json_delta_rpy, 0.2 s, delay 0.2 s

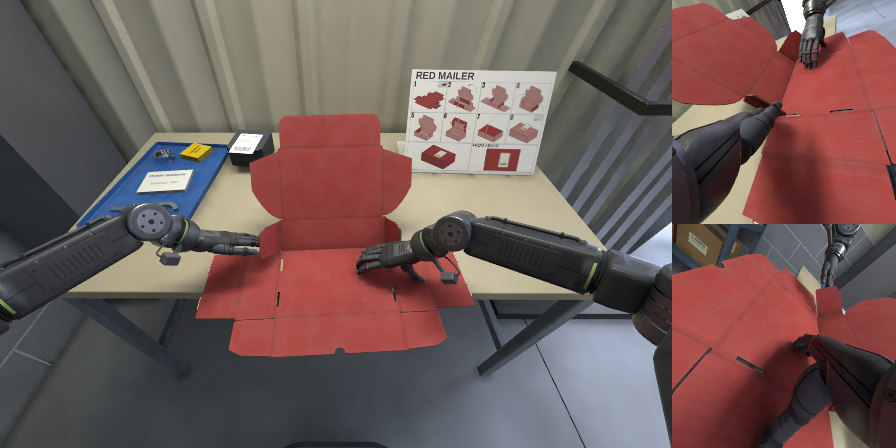R 479 -122 777, 3 2 -100, 16 99 2, 81, tips 12 -32 88, 17 110 90, 3 111 90, -10 111 88, -26 105 70. L 481 230 812, -21 -15 -97, -64 77 2, 25, tips 47 -87 62, 21 -120 82, 4 -129 86, -15 -122 81, -33 -105 70. Base. Head 0 47. Camera 130 1 1335, 68 0 -73, 0 -100 0

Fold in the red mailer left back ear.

{"right": {"thumb": {"thumb_x": 0.2, "thumb_y": 0.1, "thumb_z": 1.3}, "middle": {"middle_x": -0.5, "middle_y": -0.3, "middle_z": 1.0}}, "left": {"position": {"x": 0.3, "y": -39.3, "z": 1.7}, "rotation": {"roll": 4.9, "pitch": 0.8, "yaw": 8.5}, "index": {"index_x": 1.4, "index_y": 0.8, "index_z": 0.6}}}
